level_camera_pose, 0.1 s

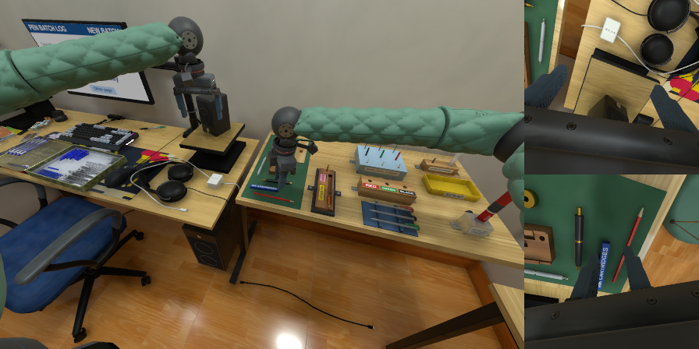R 60 462 485, -4 100 -1, 21 0 -98, 32. L -197 289 617, 0 100 0, -99 0 13, 110. Camera 525, 0 67 74, 100 0 0
R515615371496600499521500402032 L451572404500600500401500513110

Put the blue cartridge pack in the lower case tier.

R506617374498600501496501400032
